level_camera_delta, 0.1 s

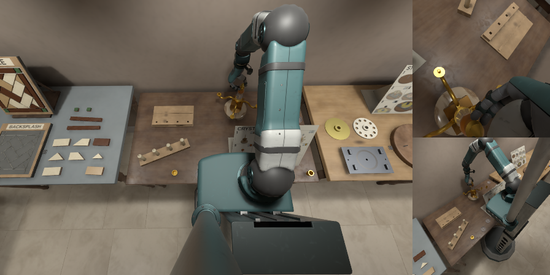R 195 722 585, 60 80 -3, -80 60 3, 24, tips 14 26 124, 24 63 125, 6 68 125. Base. Head 0 69. Camera 988, 0 93 36, 100 0 0

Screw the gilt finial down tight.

R502501502501558500485t504525492i498490497m499488496 B500500500 E500499
